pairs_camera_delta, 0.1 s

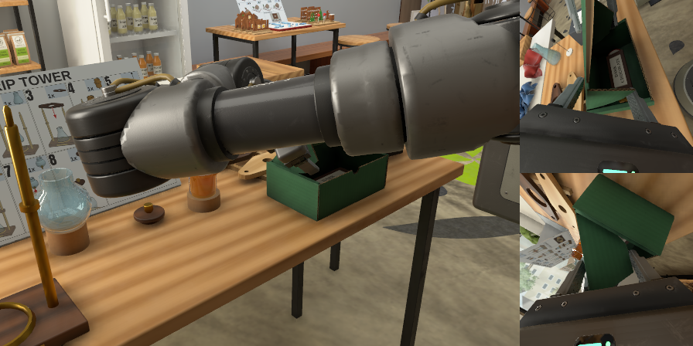R 212 -91 1033, -70 71 -4, 71 70 -11, 78. L 88 -45 936, 44 28 85, 29 86 -43, 78. Base. Camera 476, -1 -91 -42

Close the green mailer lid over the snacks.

R: position x=+3 y=-4 z=-2 rotation rx=-4.5 ry=+2.8 rz=+2.5 grip=+9 | L: position x=-1 y=-3 z=-5 rotation rx=+0.0 ry=-1.3 rz=-5.5 grip=+9 | base forward=+0 left=+0 turn_left=+0.0
